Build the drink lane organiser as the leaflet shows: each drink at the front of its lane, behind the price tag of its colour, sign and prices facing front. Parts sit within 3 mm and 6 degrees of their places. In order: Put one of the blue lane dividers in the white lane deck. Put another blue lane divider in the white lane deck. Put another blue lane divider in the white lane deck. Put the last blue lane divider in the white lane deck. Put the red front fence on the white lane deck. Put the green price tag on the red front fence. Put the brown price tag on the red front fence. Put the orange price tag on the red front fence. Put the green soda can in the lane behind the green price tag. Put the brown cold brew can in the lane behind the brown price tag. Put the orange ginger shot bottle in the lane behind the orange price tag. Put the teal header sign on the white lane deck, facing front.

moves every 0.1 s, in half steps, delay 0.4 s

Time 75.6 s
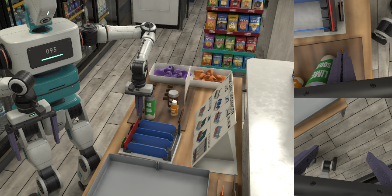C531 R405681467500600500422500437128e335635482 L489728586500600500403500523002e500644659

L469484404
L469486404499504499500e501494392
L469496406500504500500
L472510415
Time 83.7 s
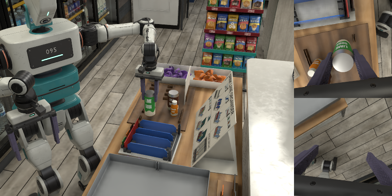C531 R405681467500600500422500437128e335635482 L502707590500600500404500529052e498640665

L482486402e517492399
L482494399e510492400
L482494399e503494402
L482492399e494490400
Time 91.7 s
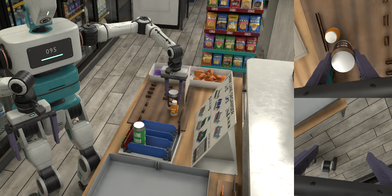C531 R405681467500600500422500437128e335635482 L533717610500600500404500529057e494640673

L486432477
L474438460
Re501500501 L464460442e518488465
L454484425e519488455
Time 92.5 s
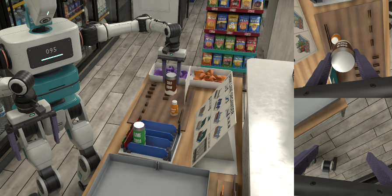C531 R405681467500600500422500437128e335635482 L528689602500600500404500529057e496637668

L445516415
L447516413499500499500
L448516414
L451518420e504498425
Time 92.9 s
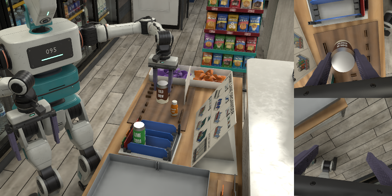C531 R405681467500600500422500437128e335635482 L516692583500600501404500529057e501636656

L464530442
L480538468
L494528489
hold
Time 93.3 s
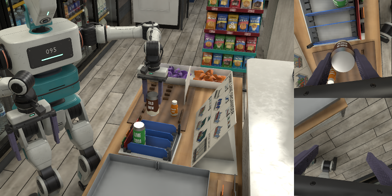C531 R405681467500600500422500437128e335635482 L506695567500600501404500529057e504637639

L499498501
hold
L500500500
L503514500
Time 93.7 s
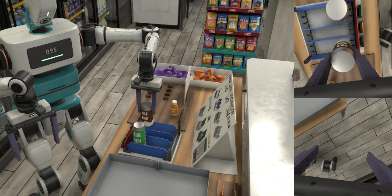C531 R405681467500600500422500437128e335636482 L499703556500600500404500529057e504639631

L501532501
L501542501
L500544500
L499540499
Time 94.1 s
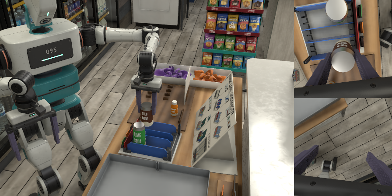C531 R405681467500600500422500437128e335636482 L499703556500600500404500529057e504639631

L499534501
L499526501
L499520501
L500510500
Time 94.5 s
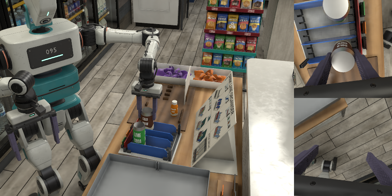C531 R405681467500600500422500437128e335636482 L499710556500600500404500529057e504642631

hold
hold
L499502499500500500514
hold
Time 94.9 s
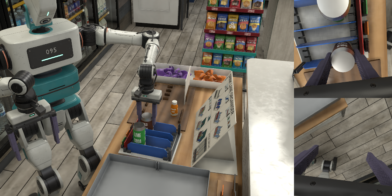C531 R405681467500600500422500437128e335636482 L499718556500600500404500529057e504645631

hold
hold
hold
hold
L501482501
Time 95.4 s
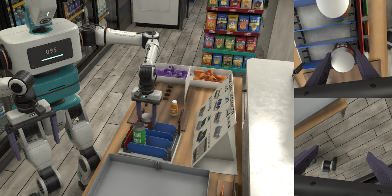C531 R405681467500600500422500437128e335636482 L499718556500600500404500529069e504645631

L501454501
L504430504500500500503
L509420511e502466510
L525436531500500500496e501472528
L549470559e498488558
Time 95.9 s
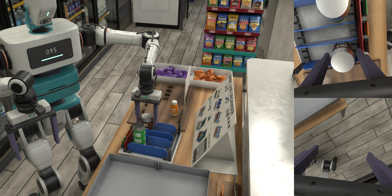C531 R405681467500600500422500437128e335636482 L499718556500600500404500529071e504645631

L564494578501500501490e493498572
L569502585e490500575
L569502585500500500487e488500573
L570504583e486500566
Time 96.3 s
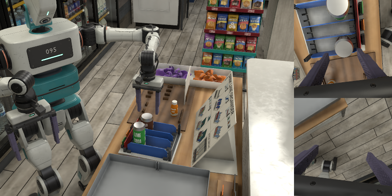C531 R405681467500600500422500437128e335635482 L502702559500600500404500529074e504639635

L570504583500500500497e484500559
L569504585e482500552
L558512573501500499500
L542526552
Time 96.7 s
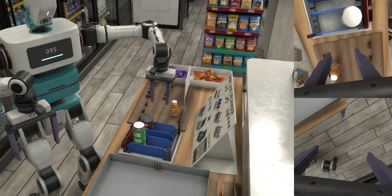C531 R405681467500600500422500437128e335636482 L517701577500600500404500529061e502639651

L525526531
hold
L503502503501500499503
hold
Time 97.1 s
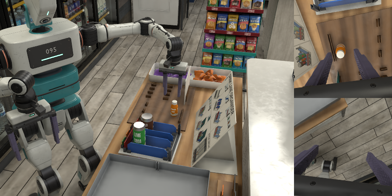C531 R405681467500600500422500437128e335635482 L530702593499600499404500529058e499639663

hold
L499500499500500500495
hold
hold
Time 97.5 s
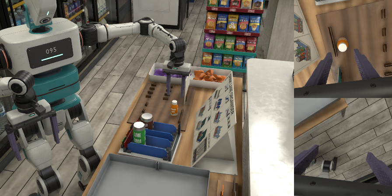C531 R405681467500600500422500437128e335635482 L535706599500600500404500529058e498639665

hold
L497518492
L495538485
L498548487
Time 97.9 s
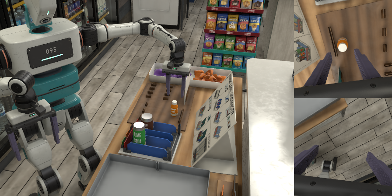C531 R405681467500600500422500437128e335635482 L535706599500600500404500529056e498639664

L498550496
L500552500
L500552500
L500546500
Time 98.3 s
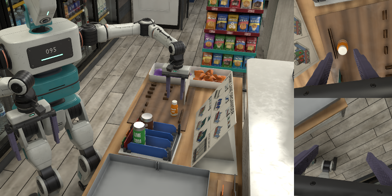C531 R405681467500600500422500437128e335635482 L534710597500600500404500529056e499640663

L500538500
L500522500
hold
L500500500
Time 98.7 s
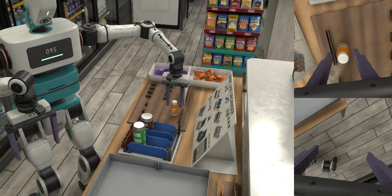C531 R405681467500600500422500437128e335635482 L534720596500600500404500529056e499643662

L500500500500500500466
hold
hold
hold
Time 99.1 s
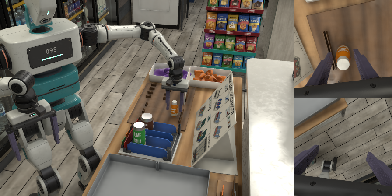C531 R405681467500600500422500437128e335635482 L534727596500600500404500529056e499644661

hold
hold
hold
hold
L495470493
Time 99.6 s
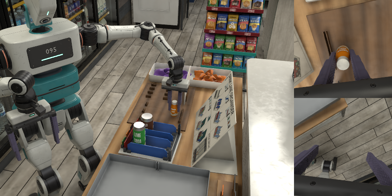C531 R405681467500600500422500437128e335635482 L534727596500600500404500529035e499644661

L488440484
L473428464
L458430448e512482473
L451432436e514480461
L449432431
L446438429
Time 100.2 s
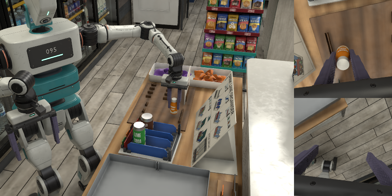C531 R405681467500600500422500437128e335635482 L533722595500600500404500529035e499643661

L445442427
L442448425
L439456422
L439466419e504482425
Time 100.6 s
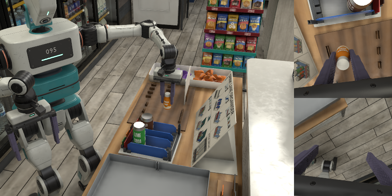C531 R405681467500600500422500437128e335636482 L522705582500600500404500529035e502639654

L437476418e499482421
L439498419e495492422
L445524427
L458552448
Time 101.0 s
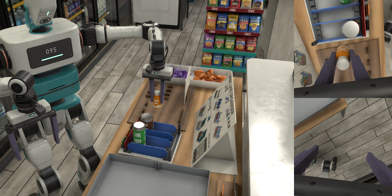C531 R405681467500600500422500437128e335635482 L509694565500600500404500529035e504637639

L475574469
L489576485
L498564496
L500536500
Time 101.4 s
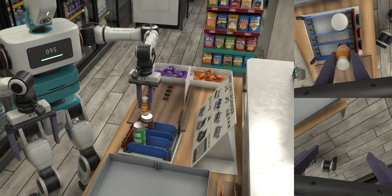C531 R405681467500600500422500437128e335636482 L497692550500600501404500529035e503635622

hold
hold
hold
L501516501
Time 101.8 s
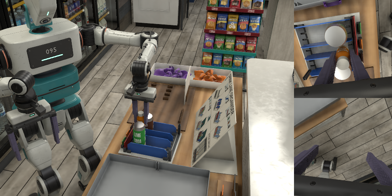C531 R405681467500600500422500437128e335636482 L492709543500600501404500529035e502642618

L504534501
L504544501
L500544500e499512499
L500542500499500499500
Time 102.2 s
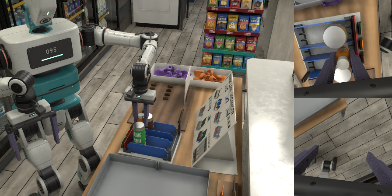C531 R405681467500600500422500437128e335636482 L492710544500600500404500529035e502642618

L499536501
L499530501
L499520499
L497510500
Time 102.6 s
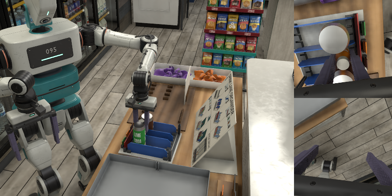C531 R405681467500600500422500437128e335635482 L493720544500600500404500529035e502646618

L500502500
hold
hold
L500500500500500500514
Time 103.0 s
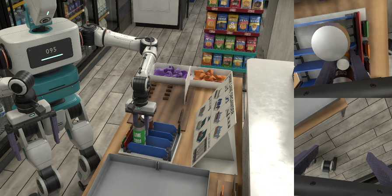C531 R405681467500600500422500437128e335635482 L493725544500600500404500529035e502648618

hold
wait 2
L500494500
L500468500
L500440500
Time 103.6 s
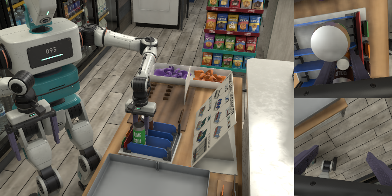C531 R405681467500600500422500437128e335635482 L493726544500600500404500529035e502649618

L499422501
L503414506501498501503
L515416522e507458522
L526426543500500500495
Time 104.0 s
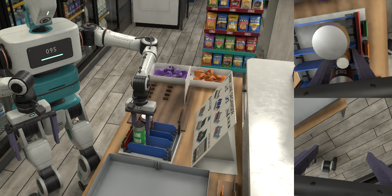C531 R405681467500600500422500437128e335635482 L493723544500600500404500529049e502647618

L538448568500500500500
L550470584501500501489
L556484592501498501500
L556488592
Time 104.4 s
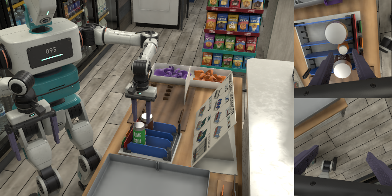C531 R405681467500600500422500437128e335635482 L494705546500600500404500528052e503640621

L555490594
L556490595503498500495
L556488595
L555488594500500500497
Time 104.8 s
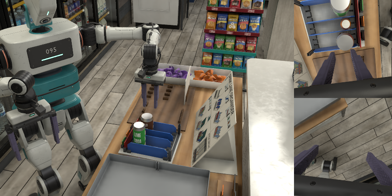C531 R405681467500600500422500437128e335635482 L504697563500600499404500528041e504637638

L555488594500498500500
L558488594501498499497
L558490594
L556490595501498501497
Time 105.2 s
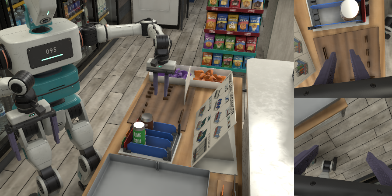C531 R405681467500600500422500437128e335635482 L516694581500600500404500527036e501638657

L556488595
L556488592
L556490592501498499500
L558490594501498499495
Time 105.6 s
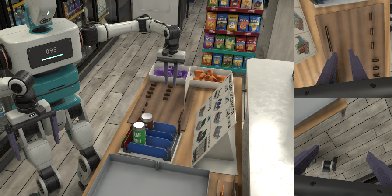C531 R405681467500600500422500437128e335635482 L530691604500600499403500526030e495638670

L556488595
L553490590
L543506572501498499500
L529520548
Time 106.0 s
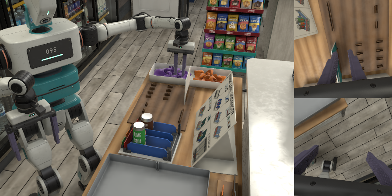C531 R405681467500600500422500437128e335635482 L541689623499600499403499525027e491638678

L517516523
L506506508501500499503
hold
L500500500501500499500
